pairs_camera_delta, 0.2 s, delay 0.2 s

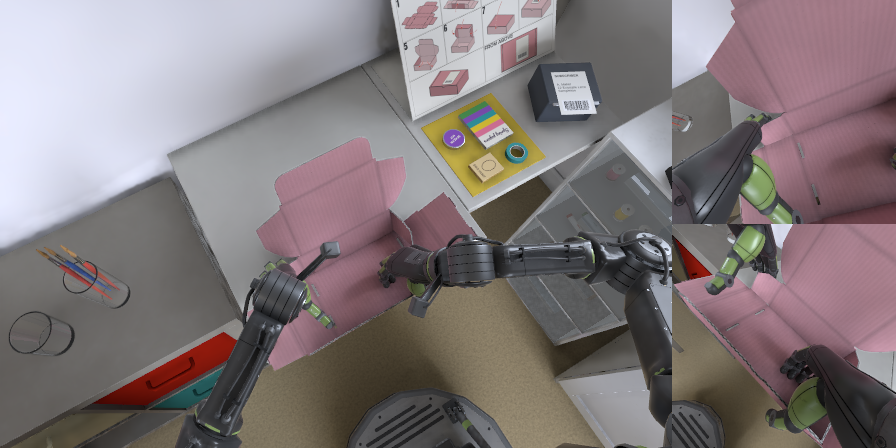R 130 133 891, 4 61 79, -71 -54 45, 55, tips 15 11 125, 21 82 125, 4 80 125, -13 82 121, -28 84 109. L -56 142 870, 38 52 76, 58 51 -64, 96, tips 15 36 106, 21 -131 106, 4 -130 108, -13 -131 104, -31 -125 84. Base. Camera 903, -2 -38 -92

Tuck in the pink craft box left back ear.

R: position x=+1 y=+4 z=+8 rotation rx=-5.9 ry=+3.5 rz=-1.3 grip=+10 thumb thumb_x=+0 thumb_y=+1 thumb_z=-1 index index_x=+0 index_y=+0 index_z=+0 middle middle_x=-1 middle_y=+22 middle_z=+2 ring ring_x=+0 ring_y=+1 ring_z=+0 little little_x=+0 little_y=+0 little_z=+0 | L: position x=+21 y=+25 z=-7 rotation rx=-0.9 ry=-3.3 rz=+1.2 thumb thumb_x=+0 thumb_y=+0 thumb_z=+1 index index_x=+0 index_y=+1 index_z=+1 middle middle_x=+0 middle_y=+0 middle_z=+0 ring ring_x=+0 ring_y=+0 ring_z=+0 little little_x=+0 little_y=+0 little_z=+0 | base forward=+0 left=+0 turn_left=+0.0
